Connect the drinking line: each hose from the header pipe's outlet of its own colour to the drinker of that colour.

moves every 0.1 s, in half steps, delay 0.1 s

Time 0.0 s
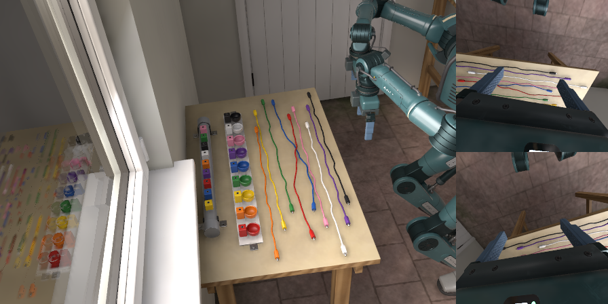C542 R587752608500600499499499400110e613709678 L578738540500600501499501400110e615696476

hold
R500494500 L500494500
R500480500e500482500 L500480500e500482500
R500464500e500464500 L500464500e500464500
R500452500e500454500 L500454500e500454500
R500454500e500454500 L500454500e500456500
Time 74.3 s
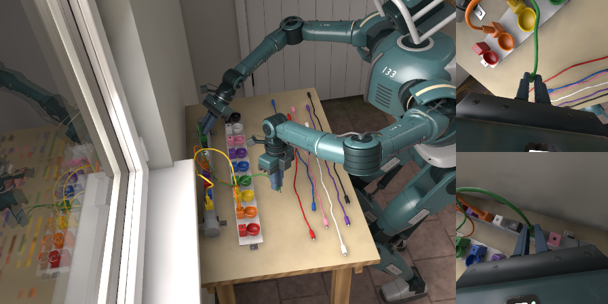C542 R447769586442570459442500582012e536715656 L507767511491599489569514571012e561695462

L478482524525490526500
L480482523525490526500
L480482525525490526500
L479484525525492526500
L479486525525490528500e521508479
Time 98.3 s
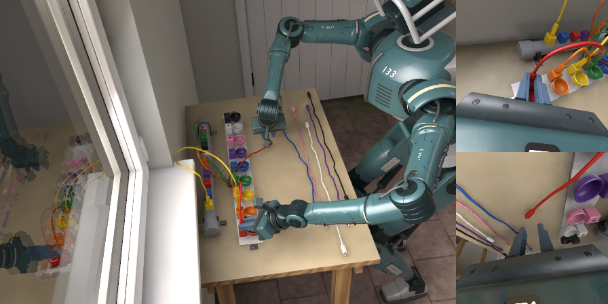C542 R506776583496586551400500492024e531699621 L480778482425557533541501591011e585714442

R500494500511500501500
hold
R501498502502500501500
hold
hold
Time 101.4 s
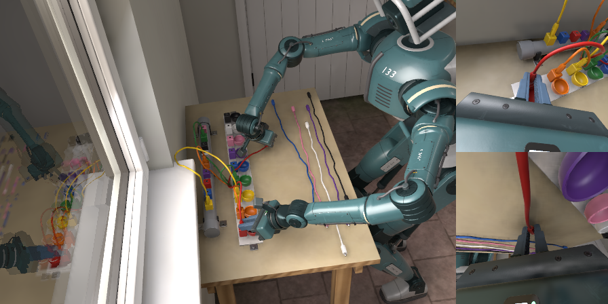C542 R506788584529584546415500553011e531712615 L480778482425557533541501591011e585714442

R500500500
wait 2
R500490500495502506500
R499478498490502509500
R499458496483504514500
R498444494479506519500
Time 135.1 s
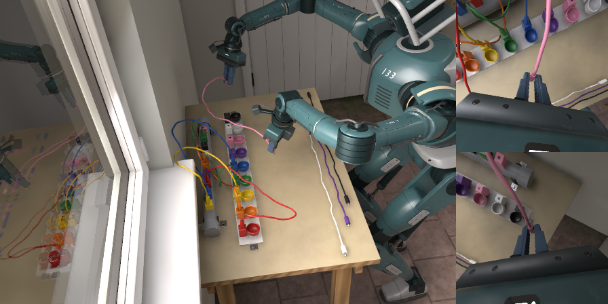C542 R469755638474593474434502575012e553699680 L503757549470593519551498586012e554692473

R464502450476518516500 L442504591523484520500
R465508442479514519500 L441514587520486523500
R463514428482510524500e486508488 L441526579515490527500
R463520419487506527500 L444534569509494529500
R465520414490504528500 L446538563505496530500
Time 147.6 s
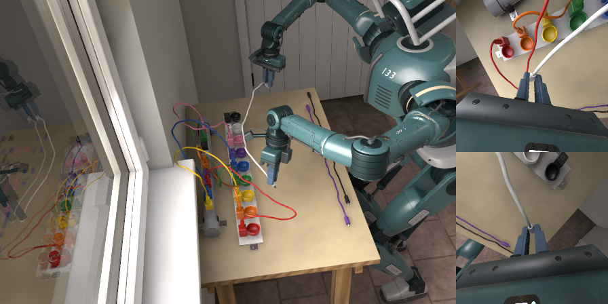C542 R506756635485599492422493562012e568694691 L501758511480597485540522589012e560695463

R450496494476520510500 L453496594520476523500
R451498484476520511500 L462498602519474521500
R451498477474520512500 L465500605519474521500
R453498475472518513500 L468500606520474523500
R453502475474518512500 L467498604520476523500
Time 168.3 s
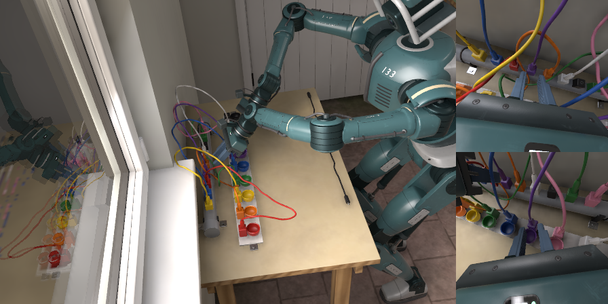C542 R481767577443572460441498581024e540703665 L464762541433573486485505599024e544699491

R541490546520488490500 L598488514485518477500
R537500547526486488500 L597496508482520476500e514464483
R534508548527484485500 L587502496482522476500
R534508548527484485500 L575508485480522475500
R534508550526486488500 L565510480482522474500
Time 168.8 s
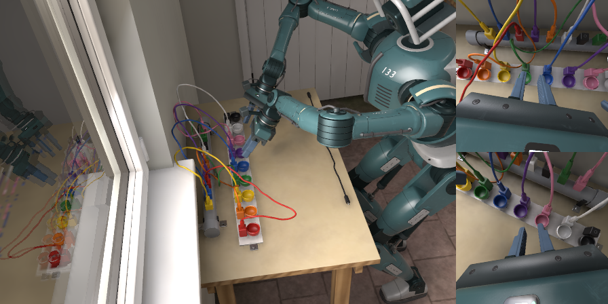C542 R491766590456585471431488571024e546694670 L488760542447583486506521598024e548691486

R532508549526486488500e514478510 L563512479482522474500
R532506549526486488500e513476509 L561512475482522476500
R532504549526486488500 L561512475482522476500
R532506551528486487500 L561510475482522474500
R532506551528486487500 L561510475482522474500
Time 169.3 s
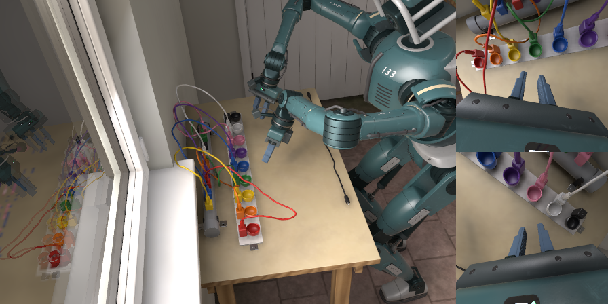C542 R499768604468594488421480558024e549689673 L505763536463591481532532589024e551689481

R534506550526486488500 L559510476480520477500
R537504552525486486500e510506514 L561510475480520477500
R541504552527486485500e509512514 L559508476482522474500
R547504550528486487500e510502514 L559508474482522474500
R553504549526486488500e513502515 L559508474482520476500
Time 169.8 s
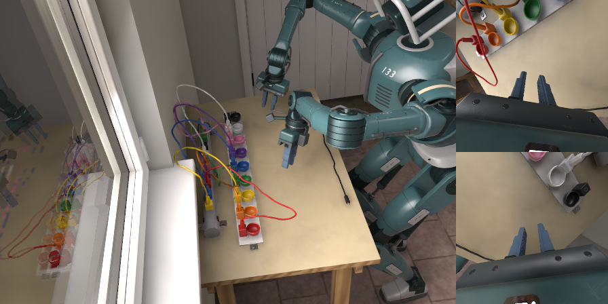C542 R510769618480598509412478541024e552690676 L521766530480593471557536574024e552687479

R558504551526486488500e514514519 L561508473482520476500
R558504551526486488500 L559508476482522476500
R559502549526486488500e514514519 L559508476482522476500
R559502551528486487500e514516519 L559508474482522476500
R558502551528486487500 L559506474482520476500
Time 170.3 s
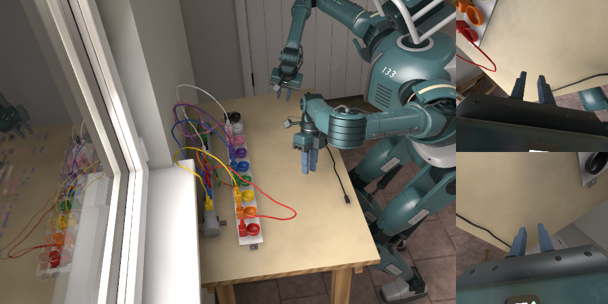C542 R525770631488595530405480524024e556693682 L537768523493591459578531555024e552687478

R558502551526486488500 L559506474480520477500e495496512
R557500549526486488500 L559506474480522477500e493496512
R557500549528486487500 L559506474482522474500e493502512
R557500549528486487500 L559506474482522474500
R555502548526486488500 L555506475482520476500
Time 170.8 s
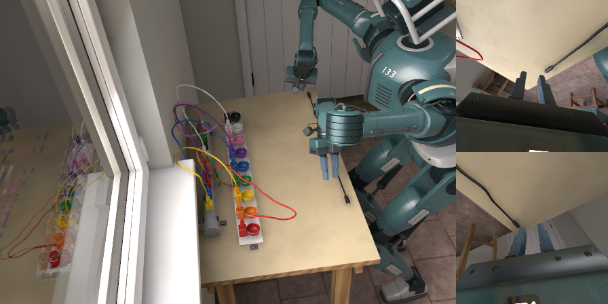C542 R541770645492585551401487506024e560694685 L553770516503583444592519533024e551687482

R552504547525486486500 L551508476482520476500
R540514536526488488500 L542518479482520476500
R524524524524488489500 L527528485483520478500
R512526513518490490500 L514530491486516483500
R504522507513494494500 L506522498492510488500
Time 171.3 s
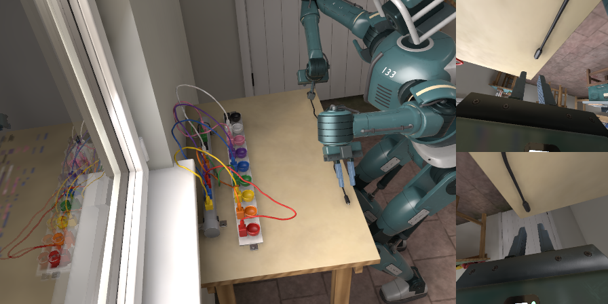C542 R550775654493573568400498493024e556697682 L563775511507572431599503514024e546693488

R501514502508496498500 L502514499496506493500
R500506500 L500508500
R500502500 L500504500499502498500
hold
hold
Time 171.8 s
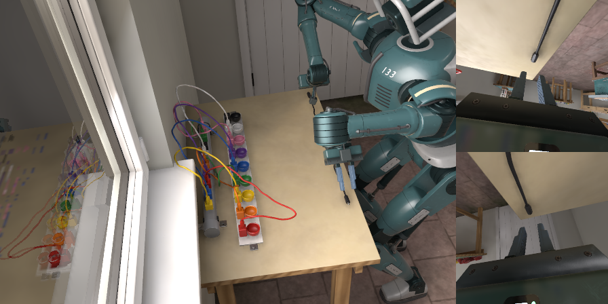C542 R550777654493571570400499491024e553698680 L563777511508570429599499510024e545695490

R500504500500500500497 L498504501500500500497
R500522500 L498522501501500502497
R498542501 L498542499
R498548501e480524481 L499546498
R500540500e482518482 L500540500
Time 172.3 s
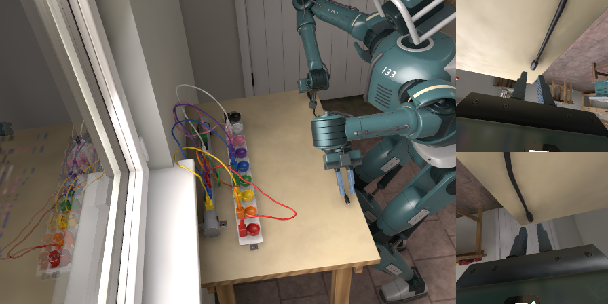C542 R550784654493571570400499491021e550702678 L563784511507570429599500510021e544700492

R500528500 L500528500
R500518500 L500518500
R500508500 L498508501
hold
L500502500
R500502500499500498479 L500502500502500499479
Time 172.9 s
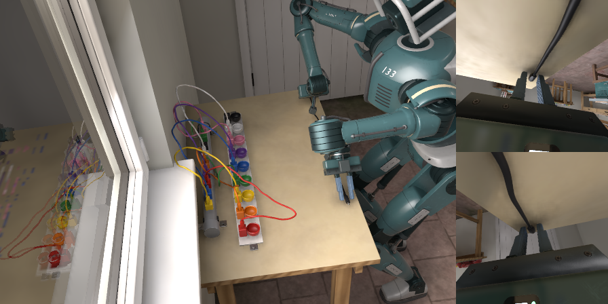C542 R550788654493571570400499491021e548704676 L563788511507570429599500510021e543703493

hold
hold
hold
hold
hold
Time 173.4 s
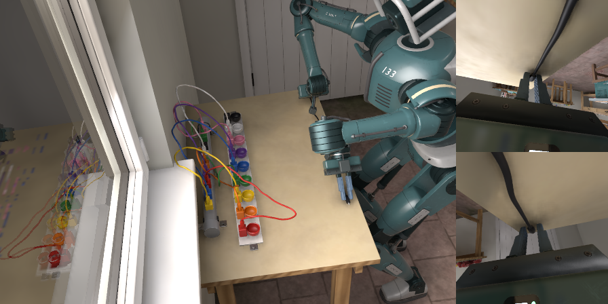C542 R550788654493571570400499491020e548704676 L563788511508571430599499510012e543703493

hold
hold
hold
hold
R502488499496502501500 L498488501503496503500
R504472499492506502500 L498470501506494505500
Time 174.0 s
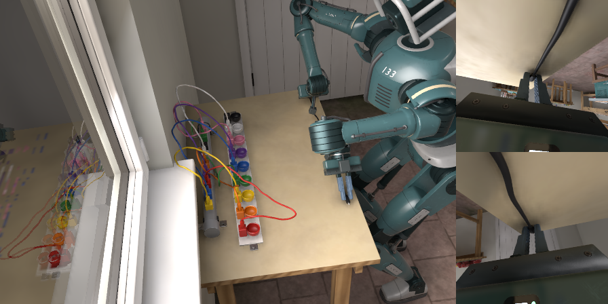C542 R550787654493572569400499491012e549704677 L563788511508571430599500511012e543703492

R501454498485512505500e553486551 L499450502513490509500
R499444496480516508500e572490566 L499440504518484511500
R497442497476518510500 L495442506523480514500
R495450497474520510500 L492450507524480516500
R485456500472522511500 L478456509524478518500
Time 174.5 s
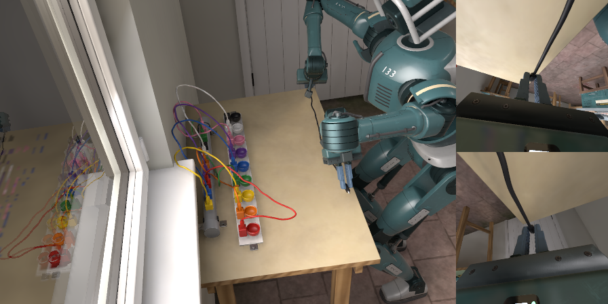C542 R549773653497584555401491507012e567700692 L562773513508583445596508526012e551690478

R473460502472522511500 L460460514526478517500
R454464506472522511500 L434466518526478515500e537478455
R440468510472522511500 L415470522526478515500e528484468
R431472513470522511500 L403472525526478517500
R428474510471520513500 L400474529526480517500
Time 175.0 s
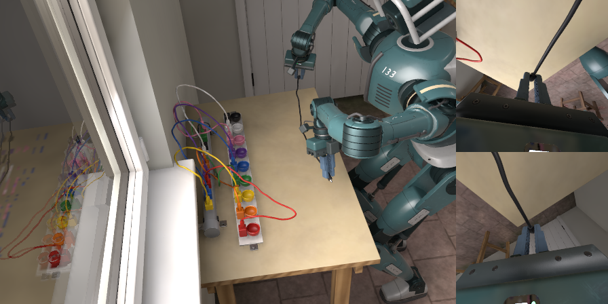C542 R536764655497595530406487531012e582703699 L543764517503595468586513549012e560685467

R426476506472520513500 L398478529526480517500
R426480504472522511500 L397482534526478517500
R425484502472522511500 L396486536527478519500
R427486501472520513500 L399488537525478520500e486508515
R427486499471520513500 L399488539526478517500e483508520
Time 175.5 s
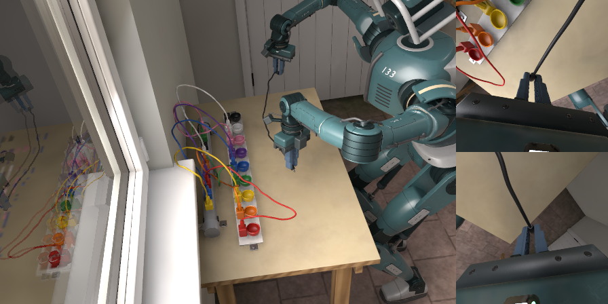C542 R516758656490599506415489552012e582703699 L516759526492599491572512568012e558688468

R427486495470522511500e486490494 L401486545526478517500
R430490482472522511500e478486490 L414490554526480517500
R434494468472522513500e476488489 L428496566527480519500
R436496455471522513500 L438498578527478519500
R440498447470522511500 L449500585526478517500
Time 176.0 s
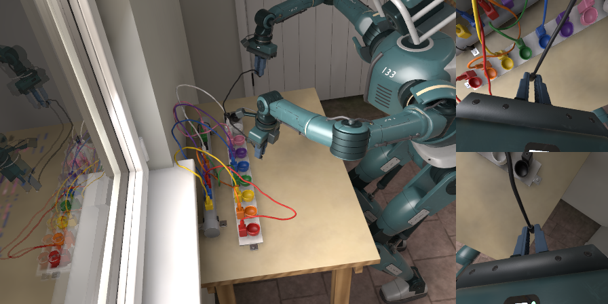C542 R498756650478596481428497570012e576700696 L493756541475596511555504583012e552692476

R441500443470522511500 L452500588526478517500
R441502443472520513500 L451500584527480519500
R445508450476516518500 L451500572524482522500
R451516456478514524500 L451504557518486526500
R463524467483510526500 L445510544513492529500
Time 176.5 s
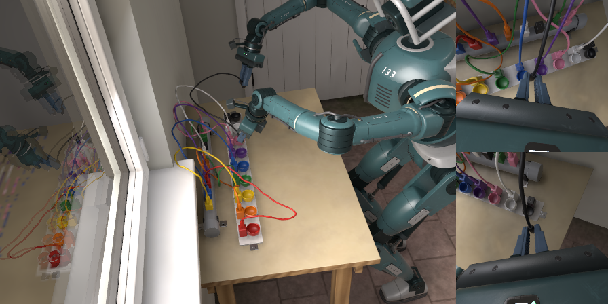C542 R483757636461585464441507580012e569701693 L479756560455586525540495591012e546696486

R470530476490506528500 L435516533507496529500e485518534
R476532482494504527500 L427520529504496528500e482522545
R480532483492502523500 L424522532503496524500e481532554
R482532482495500516500 L432522531501498516500e487530552
R483530484499500509500 L447518525501500510500
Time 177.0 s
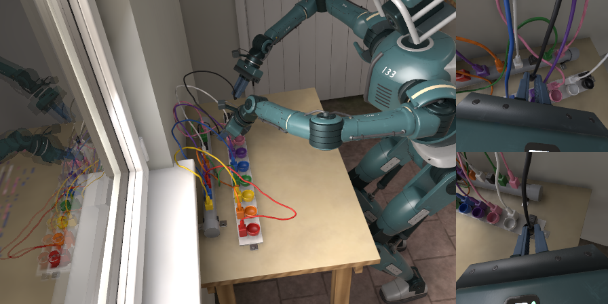C542 R476766630443571459442501582012e568705693 L460761568436572526537500593012e542703498

R488522489499500504500 L467512514
R494512494 L481506508
R495506497 L493504504
L497502503
hold
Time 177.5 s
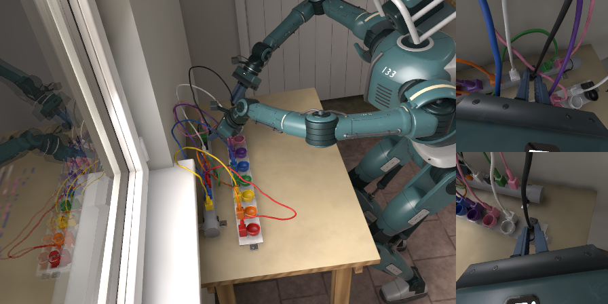C542 R474769628442570459442500582012e565706691 L455763570434571526538501593012e541706503

R500500500 L500500500
hold
hold
hold
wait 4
R483508486 L480508510
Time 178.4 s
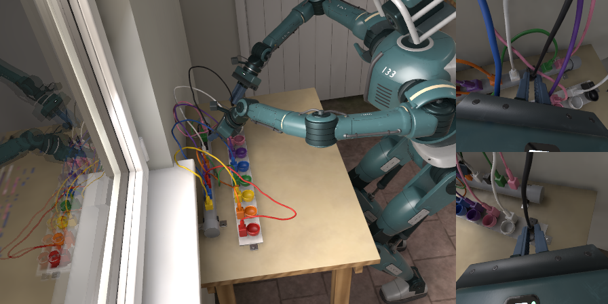C542 R474769628442570459442500582012e565706691 L455763570435571526538501593012e541706503

R467516475 L462516518
R468518476e462498472 L465518517
R479514486 L480514510
R492510494 L491512505
R498514499 L494514502
